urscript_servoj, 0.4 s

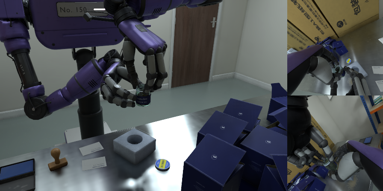R joints 26 -3 -66 115 -57 -99 135, 678 79 964, 86 40 -30, 42 -91 0, 61, tips 26 38 218, 42 125 219, 11 125 219, -18 75 98, -39 73 89. L joints 107 22 -96 114 65 -101 114, 700 88 1015, 2 0 -100, -91 -41 -2, 39, tips 26 -49 217, 42 -114 219, 11 -115 219, -17 -73 99, -38 -73 89. Torso joints 417. Camera 1380 -228 1305, -83 39 -41, 43 90 0
servoj([0.4540, -0.0516, -1.1465, 2.0076, -0.9862, -1.7201, 2.3599]) # right
rq_move(162) # right
set_thumb([0.026, 0.038, 0.218]) # right
set_index([0.042, 0.125, 0.219]) # right
set_middle([0.011, 0.125, 0.219]) # right
set_ring([-0.018, 0.075, 0.098]) # right
set_little([-0.039, 0.073, 0.089]) # right
servoj([1.8604, 0.3841, -1.6674, 1.9974, 1.1397, -1.7635, 1.9926]) # left
rq_move(196) # left
set_thumb([0.026, -0.049, 0.217]) # left
set_index([0.042, -0.114, 0.219]) # left
set_middle([0.011, -0.115, 0.219]) # left
set_ring([-0.017, -0.073, 0.099]) # left
set_little([-0.038, -0.073, 0.089]) # left
set_torso([0.417])

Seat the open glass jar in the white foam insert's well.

servoj([0.4243, 0.1454, -1.1375, 2.2692, -0.8575, -1.6806, 2.2939]) # right
rq_move(142) # right
set_thumb([0.026, 0.031, 0.218]) # right
set_index([0.042, 0.132, 0.219]) # right
set_middle([0.011, 0.132, 0.219]) # right
set_ring([-0.018, 0.072, 0.112]) # right
set_little([-0.037, 0.067, 0.101]) # right
servoj([1.8344, 0.3575, -1.6891, 1.9232, 1.0738, -1.6245, 1.8113]) # left
rq_move(218) # left
set_thumb([0.029, -0.073, 0.211]) # left
set_index([0.040, -0.102, 0.216]) # left
set_middle([0.011, -0.101, 0.214]) # left
set_ring([-0.018, -0.075, 0.098]) # left
set_little([-0.038, -0.073, 0.090]) # left
